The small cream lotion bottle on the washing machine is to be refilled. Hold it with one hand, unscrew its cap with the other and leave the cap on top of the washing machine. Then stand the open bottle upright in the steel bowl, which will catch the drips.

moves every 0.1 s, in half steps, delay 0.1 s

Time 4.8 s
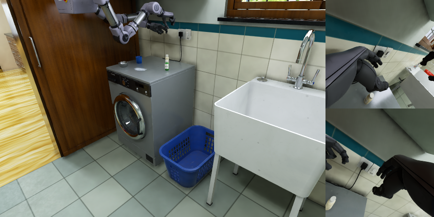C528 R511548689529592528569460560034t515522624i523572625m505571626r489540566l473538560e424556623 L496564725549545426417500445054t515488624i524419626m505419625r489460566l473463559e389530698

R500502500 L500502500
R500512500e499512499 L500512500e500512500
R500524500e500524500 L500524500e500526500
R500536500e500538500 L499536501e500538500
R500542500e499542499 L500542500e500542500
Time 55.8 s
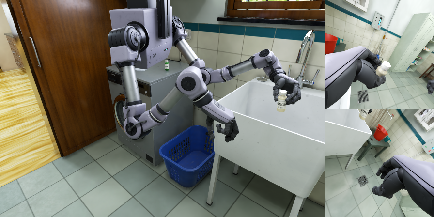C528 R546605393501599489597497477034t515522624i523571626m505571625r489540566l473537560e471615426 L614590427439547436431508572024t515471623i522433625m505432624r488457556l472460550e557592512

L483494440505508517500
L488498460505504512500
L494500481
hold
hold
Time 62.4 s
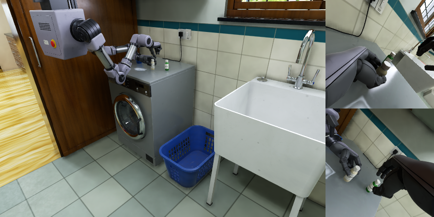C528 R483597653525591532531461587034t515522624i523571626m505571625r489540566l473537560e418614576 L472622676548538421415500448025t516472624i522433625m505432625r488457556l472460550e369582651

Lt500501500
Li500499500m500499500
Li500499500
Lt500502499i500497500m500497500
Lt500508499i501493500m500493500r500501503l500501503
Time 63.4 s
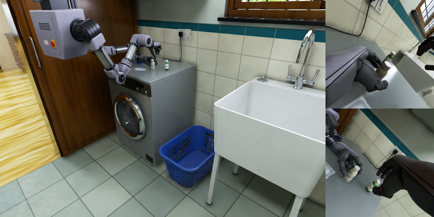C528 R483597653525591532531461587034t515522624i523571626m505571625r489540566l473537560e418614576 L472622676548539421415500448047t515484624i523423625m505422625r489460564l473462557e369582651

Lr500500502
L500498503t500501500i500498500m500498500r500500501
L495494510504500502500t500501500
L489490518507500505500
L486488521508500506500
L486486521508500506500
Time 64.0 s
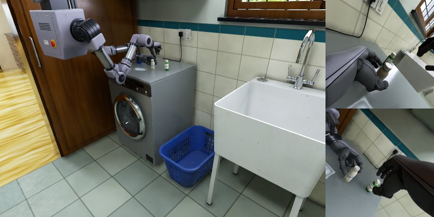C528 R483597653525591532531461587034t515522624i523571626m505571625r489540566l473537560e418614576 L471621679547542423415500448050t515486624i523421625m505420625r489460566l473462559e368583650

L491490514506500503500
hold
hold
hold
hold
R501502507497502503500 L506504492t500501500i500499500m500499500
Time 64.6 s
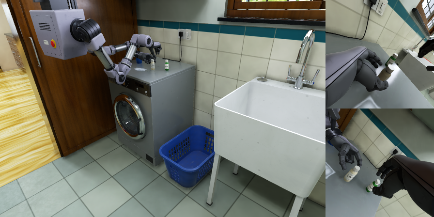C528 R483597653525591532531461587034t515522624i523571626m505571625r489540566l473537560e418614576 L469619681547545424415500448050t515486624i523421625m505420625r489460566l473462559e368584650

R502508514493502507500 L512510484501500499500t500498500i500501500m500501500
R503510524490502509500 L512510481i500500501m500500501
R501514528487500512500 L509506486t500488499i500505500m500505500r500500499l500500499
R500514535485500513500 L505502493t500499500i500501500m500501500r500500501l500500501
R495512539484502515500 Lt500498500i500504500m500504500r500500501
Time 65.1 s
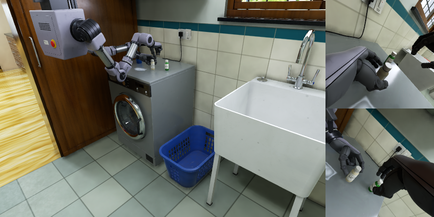C528 R483600658518595524535471589034t515522624i523571626m505571625r489540566l473537560e420610584 L471621678547546424415500448042t515480624i523423625m505422625r489460566l473462559e369584648

R489510542481502515500 Lt500498500i499505500m500505500r500500501l500500501
R487508539482500513500 Lt500492500i499509500m500509500
R481508539484498512500 Lt500489500i499511500m500511500
R480506537484498512500 Lt500490500i499511500m500511500
R477508537485500511500 Lt501492498i500504499m500504499r500500499
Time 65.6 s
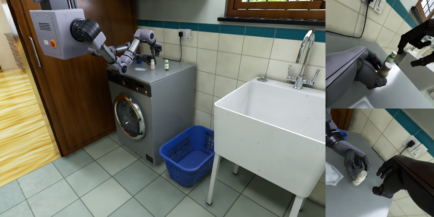C528 R479603668506599509537490592034t515522624i523571626m505571625r489540566l473537560e420601597 L472621678547545424415501448027t515475625i522432626m505432626r489460567l473462560e369584648

R476508536488500508500 L500500500t503469487i499515494m500512493r500500497l500500498
R477510529491500505500 L499504499t507450471i498525489m500521487
R479510524494498503500 L499506496t508447466i498530487m500525486r500500497l500500497
R486508518 L497508497t509448466i497532486m500528486r500500497
R489506512 L497510497t509451467i497533485m500528485r500500497l500500498
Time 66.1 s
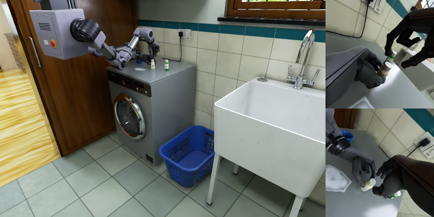C528 R473605675500600500537500593034t515522624i523571626m505571625r489540566l473537560e416596604 L472621677547545424415501447020t513468622i522432625m505434624r489460563l473462557e369584648

R494504505 L497512497t510452469r500500497l500500498
Lm500529484r500500497l500500498
hold
Lt510452468r500499497l500499498
hold
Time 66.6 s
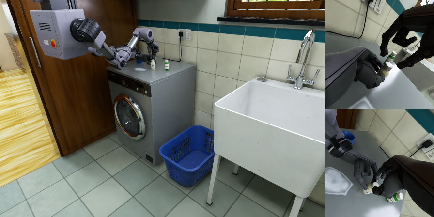C528 R472606677500600500537500593034t515522624i523571626m505571625r489540566l473537560e416596604 L472621678547545424415501447019t514468623i522433625m505434625r489460559l473462555e369584648

hold
R499502496 Lm500528484r500499499l500499498
hold
hold
hold
L497504497
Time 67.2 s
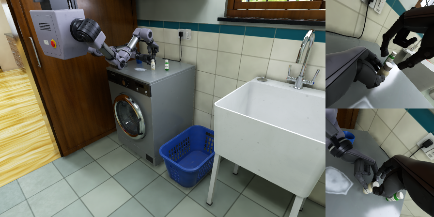C528 R472606676500600500537500593034t515522624i523571626m505571625r489540566l473537560e415596604 L472621678547545424415501447019t514468623i522433625m505434625r488458556l472460552e369584648

L499500499t508461479i498526490m500522489r500499499
Lt503485496i499509498m500508497r500499500
L500500500t500501500i500499500m500500499r500501500
Lm500499500r500501501
Lt500500499
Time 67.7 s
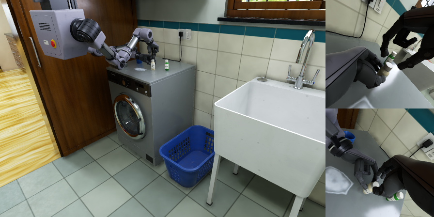C528 R472606676500600500537500593034t515522624i523571626m505571625r489540566l473537560e415596604 L472621678547546424415500448024t514471623i522430626m505434625r488458556l472460552e369584648

Li500500499m500499500
Lt500501500i500498500m500497500
Lt500507500i501494500m500492500r500501502l500501502
Lt501512501i501491500m500491500r500501505l500501504
Lt501509501i501494500m500495500r500502506l500501505
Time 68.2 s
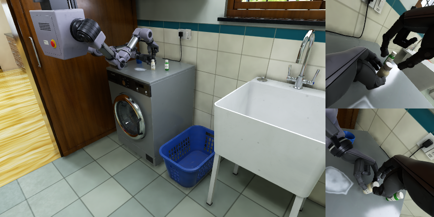C528 R472606676500600500537500593034t515522624i523571626m505571625r489540566l473537560e415596604 L471621678547546424415500448036t514477623i523425625m505426625r488459559l473461553e369584648

L501500499t501504501i500499500r500501506l500501505
L504498496i500503500r500500504l500501504
L509498495m500501500r500500503
L507500496i500502500
L503500497r500500501
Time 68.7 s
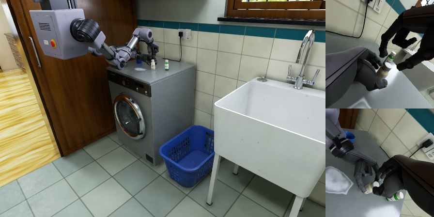C528 R472606676500600500537500593034t515522624i523571626m505571625r489540566l473537560e415596604 L473621677547545424415500448041t515481624i523425625m505425625r489460566l473462559e370583648

Li500501500
hold
Lt500499500i500501500
L499500499t500496500i500502500m500501500
Lt500499500i500501500
Lt500497500i500504500m500504500
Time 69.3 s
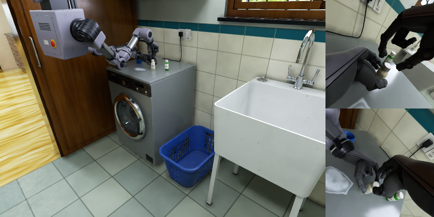C528 R472606676500600500537500593034t515522624i523571626m505571625r489540566l473537560e415596604 L473621676547546424415500448038t515479624i523427625m505426625r489460566l473462559e370584647

Lt500495500i499507500m500507500
L500500500t500491500i499510500m500510500
Lt500489500i499511500m500511500
Lt501490498i500505499m500503499
Lt504467487i499516494m500512494r500500498l500500498
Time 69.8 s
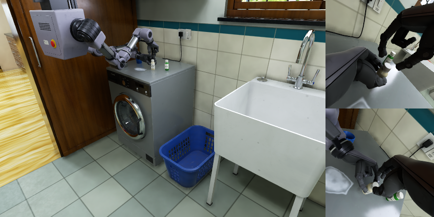C528 R472606676500600500537500593034t515522624i523571626m505571625r489540566l473537560e415596604 L473621676547545424415501448027t515476625i522434626m505434626r489460566l473462559e370584647

Lt507448470i498526488m500522487r500500497
Lt508446465i498530485m500526485l500500497
L499504499t509446465i497534484m500530484r500500497
L497508497t510448466r500500497l500500498
L497510497l500500498
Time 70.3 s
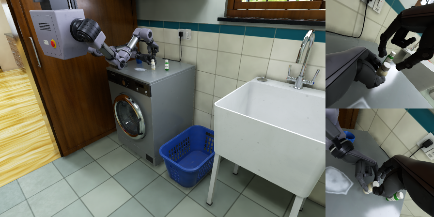C528 R472606676500600500537500593034t515522624i523571626m505571625r489540566l473537560e415596604 L473621676547545424415501447022t513470624i522433625m505434625r489460562l473462556e369584647

L496514496r500500497l500500498
R499500499
Lt509450468i497534485m500529485r500499497l500499498
hold
Lt509451470i497533485m500528486r500499498l500499498
R499502499i500499500 Lt508452471m500527486r500499499
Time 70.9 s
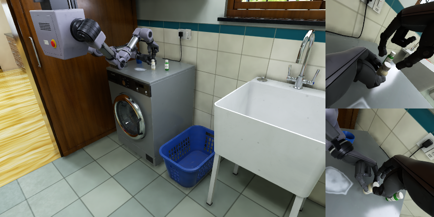C528 R472606676500600500537500593034t515522624i523571626m505571625r489540566l473537560e415596604 L473621676547545425415501447022t515470624i522433626m505434625r488459557l473461552e369585647

R502512493 Lt508453472i497532486r500499499l500499499
R505524490t500501500m500499500 Lm500526487r500499499
R503528492 Lt508454473r500499499l500499499
R500526494t500502500i500499500m500498500
R497520497
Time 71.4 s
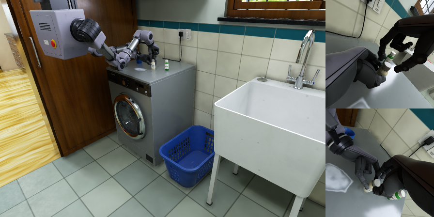C528 R473611675500600500537500593032t515523624i523570626m505570625r489540566l473537560e415599601 L473621676547545425415501447022t515470624i522433626m505434625r488457556l472460551e369585647

R497514500
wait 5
R497502497
hold
hold
hold
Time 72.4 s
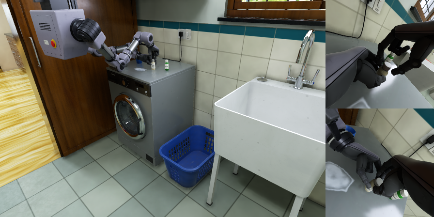C528 R473612675500600500537500593030t515524624i522570626m505569625r489540566l473537560e415599601 L473621676547545425415502447022t515470624i522433626m505434625r488457556l472460551e369585647

Rt500503500i500496500m500496500
Rt500507500i499492500m500493500
Rt500510500i499492500m500490500
Rt500505500i499494500m500495500 Lt506454474
Rt500500499i500498499m500499499
Rt502522492i499489496m500489494r500500499l500501498
Rt505541479i498479491m500479489r500500497l500500497
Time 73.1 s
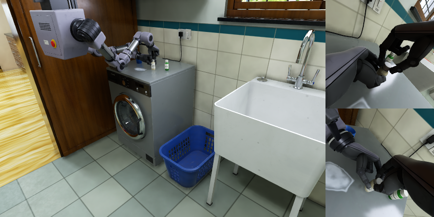C528 R473612675500600500537500593018t515530624i522562626m505563626r489540566l473537560e415599601 L473621676547545425415501447022t515470624i522433626m505434625r488457556l472460551e369585647

Rt507546474i498476489m500476487
Rt505539479i498480491m500479489r500500497l500500498
Rt506539478i498480491m500478488r500500497l500500498
Rt506542475i498478490m500476487l500500498
Rt507543473i498477489r500500497l500500498
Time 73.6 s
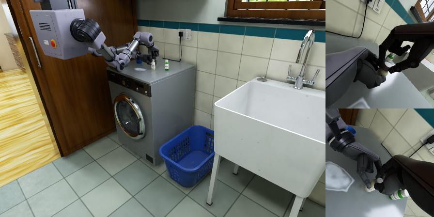C528 R473613675500600500537500593013t515533623i522560625m505563625r489540561l473538556e415599601 L473621676547545425415501447022t515470624i522433626m505434625r488457556l472460551e369585647

Rt506543474r500501497l500500498
Rt503524490i499488495m500487494r500500499l500500499
Rt500499500i500500501m500499500r500500502l500500501
Ri500501500m500501500
hold
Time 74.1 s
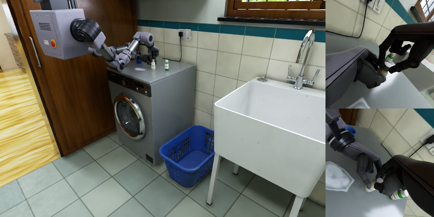C528 R473612675500600500537500593016t515531624i522561625m505563625r489540560l473537554e415599601 L473621676547545425415501447022t515470624i522433626m505434625r488457556l472460551e369585647

Rt500501499i500500499
Rt500500499i500501500m500501500
Rt500497500i500504500m500504500
Rt500497500m500505500
Rm500502500
Rr500500501l500500501
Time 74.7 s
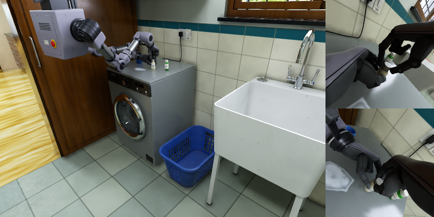C528 R473612675500600500537500593024t515528624i522565625m505568625r489540561l473538555e415599601 L473621676547545425415501447022t515471624i522433626m505434625r488457556l472460551e369585647

R499502499t500502501i500497500m500496500r500500505l500500504
Rt500506501i500496500m500493500l500500504
Rt500508501i500496500m500495500
R499500499t500504500i500496500m500495500
Rt501510497i500495499m500495498
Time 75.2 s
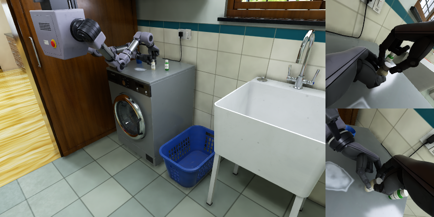C528 R473612675500600500537500593018t515530625i522563625m505564626r489540566l473538559e415599601 L473621676547545425415501447022t515470624i522433626m505434625r488457556l472460551e369585647

Rt504532485i499484494m500484492r500500498l500500498
Rt507548471i498476489m500476486r500500497
Rt507547471i498475488m500475486l500500497
Rt507547471i498475488m500474486r500500497 Lt506455475m500525488
Rt506545472r500500497l500500498
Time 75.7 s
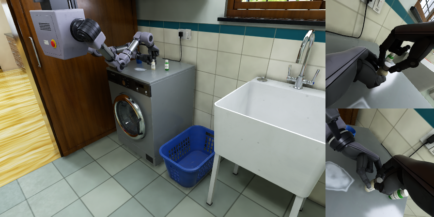C528 R473612675500600500537500593013t516534624i522561625m505563625r489540563l473538556e415599601 L473621676547545425415501447022t515470624i522433626m505434625r488457556l472460551e369585647

Rt506543475i498477490m500476487l500500498
Rt505540478i498479491m500478488r500500497l500500498
Rt504537481i498481492m500480490l500501498
R501500499499488501500t504533484i499483493m500481491r500501497l500501498
R501500499499468501500t504532485i499484493m500482491l500501498
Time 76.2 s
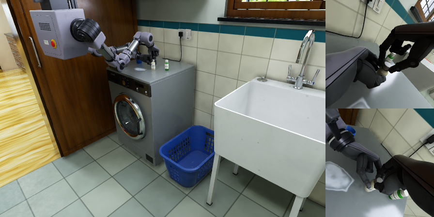C528 R473612675500600500534500594014t515533624i522561625m505563625r488541559l473538553e416599601 L473621676547545425415501447022t515470624i522433626m505434625r488457556l472460551e369585647

R503500497500454500500t503531486i499485494m500482492r500501498l500501498
R501500499500448500500t502530486m500483492r500501498
R501500499500458500500t500532486i499483494m500483492l500501499
R500500500500478500500t499533484i499482493m500483492r500501499l500501499
R499500499t498535483i498480492m500482491
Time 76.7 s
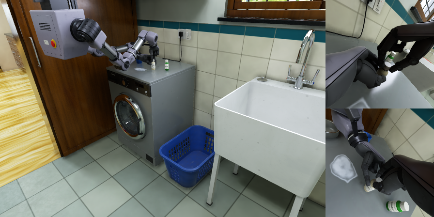C528 R474612675500600500501500600013t520534624i522562625m505561625r488542556l472540551e424597599 L473621676548545425415501447022t516471624i522433626m505434625r488457556l472460551e369585647

Rr500501500
Rt497534483
R499500499500488500500
R500500500500470500500
R500500500500456500500
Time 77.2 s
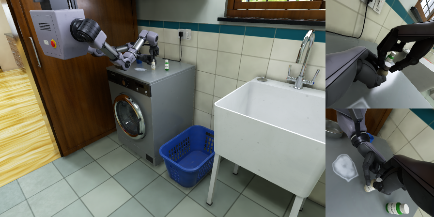C528 R473612675500600500491500600012t520534624i522561625m505561625r488543556l472540551e427596599 L473621676548545425415501447022t516471624i522433626m505434625r488457556l472460551e369585647

R501500499500450500500t496534483 Lt504455475m500524489
R499500499501460501500
R499500499500480503500t494534484m500484492
hold
Rt494533484i499481492 Lt506456476i497531486m500522489
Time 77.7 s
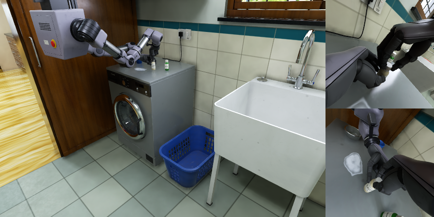C528 R474612675500600500466500594013t519533624i522561625m505561625r488543556l472540551e432593600 L473621677548545425415501447021t513470624i522433626m505436625r488457556l472460551e369585647

Lt506457477
R499500501500512500500t494532485i499483493m500485492 Lt506458478i498530486m500521489
R497500500500538500500 Li498530487m500521490
R497500500501556499500t495531485
R497500500501560499500m500483491
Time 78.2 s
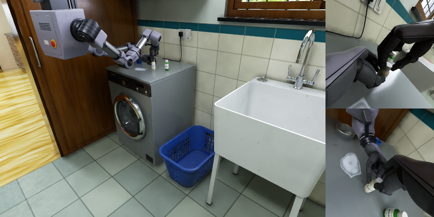C528 R473612675500600499488501599014t514533624i522560625m505562625r488543556l472540551e427596599 L473621677548545425415501447021t513470623i522433626m505435625r488457556l472460551e369585647

R499500501501554499500t499533485m500482491
R500500500500548500500t503536483i499484493m500480490 Lt507458478i497531486m500522489
R500500500500534500500t506537482i499484493
Ri499485494m500479489
Rt509538482
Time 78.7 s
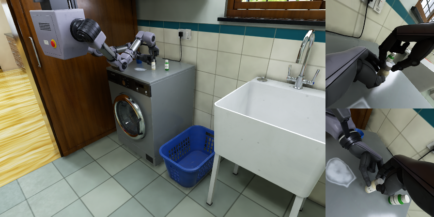C528 R473612675499600500523500597013t509532623i521557624m505563626r488543556l472540551e419599600 L473621677548545425415501447020t514470623i522433626m505436625r488457556l472460551e369584647

hold
hold
Rt504520493i500493497m500489495
Rt499500500i500499500m500499500
Rt499500500i500501500m500501500 Lt508457477
Rt499500500
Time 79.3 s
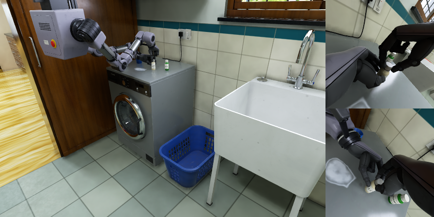C528 R473612675500600500523500597017t510528624i521558624m505563626r488543556l472540551e419599600 L473621676548545425415501447020t514470623i522434626m505436625r488457556l472460551e369585647

R501500499500502500500i500501500m500502500
Rt500501499i500501500m500502500
R500500500t500498499i501506500m500505500
Rt503494499i501512501m500507500r500498504l500499504
Rt504493500m500506500r500499505l501497505
Rt506495500r500499505l501498506
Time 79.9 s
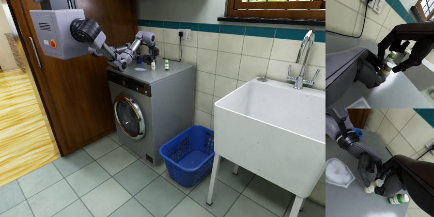C528 R473612675500600500523500597032t512523624i522569625m505570626r488542559l473539554e419599600 L472622676547545425415501447020t514470624i522434625m505436625r488457556l472460551e369585647

Rt503499500r500499506l500499505
Rt501501500
R499500496500508500500t500501500i500501500r500499504l500500502
R500500492500522500500l500500501
R500500492500526500500i500501500
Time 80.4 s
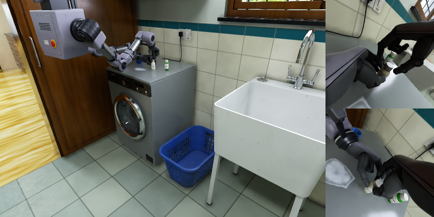C528 R474612674500600500530500595035t515521624i523572625m505572626r489540565l473538559e417599600 L472622676547545424415501447020t514470624i522434625m505436625r488457556l472460551e369585647

hold
hold
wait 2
L499502499
L500498500t506466485i498523491m500517492
Lt502488497i499508498m500506498
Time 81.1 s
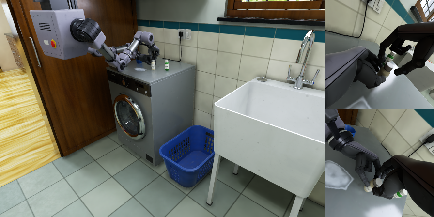C528 R474612674500600500536500593036t515521624i523572625m505572626r489540566l473538559e416599600 L472622676547545424415501447020t514470624i522434625m505436625r488457556l472460551e369584647

L500498500t501500500i500499500m500499500
Lt501500500
Lt500500499i500499500m500498500
hold
Lt500502500i500498500m500497500
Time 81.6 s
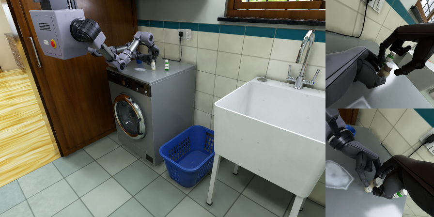C528 R474612674500600500536500593036t515521624i523572625m505572626r489540566l473538559e416599600 L472621676547546424415500448025t514473624i522432626m505435625r488457556l472460551e369584647

Lt501507500i501494499m500494500r500501503l500501502
Lt501511500i501490499m500490500r500502506l501502505
Lt501507500i501494499m500493500r500503507l501502507
Li500498500r500501506
Li500502500r500500504l500500504
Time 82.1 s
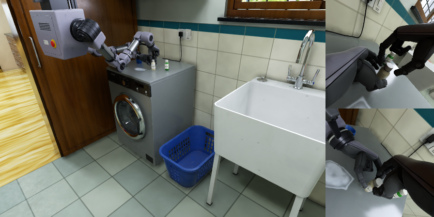C528 R474612674500600500536500593036t515521624i523572625m505572626r489540566l473538559e416599600 L472621676547546424415500448043t515482624i523423625m505425625r489460562l473462556e369584647

L501500499r500500503
L506500495
L509500492
L507500493
hold
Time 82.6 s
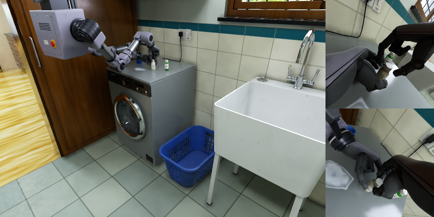C528 R474612674500600500536500593036t515521624i523572625m505572626r489540566l473538559e416599600 L474621675547545424415501448042t515482624i523425625m505425625r489460566l473462559e370584647

hold
hold
L502500496500510500500
L500500494500516500500t500499500m500501500
Lt501497500i500501500
